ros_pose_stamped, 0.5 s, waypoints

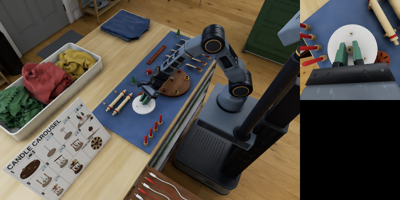R 484 264 102, 21 62 -75, 92 -38 -6, 16. Base. Camera 83 852 1083, 31 -50 -81, -85 -53 0
pose: {position: {x: 0.4842, y: 0.2642, z: 0.1018}, orientation: {x: -0.783, y: -0.512, z: -0.277, w: 0.217}}
gripper: {position: 0.0162}
base: {forward: 0.0000, left: 0.0000, turn_left: 0.000}

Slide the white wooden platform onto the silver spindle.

pose: {position: {x: 0.5156, y: 0.1236, z: 0.2231}, orientation: {x: -0.925, y: -0.279, z: -0.230, w: 0.119}}
gripper: {position: 0.0000}
base: {forward: 0.0001, left: 0.0000, turn_left: 0.000}
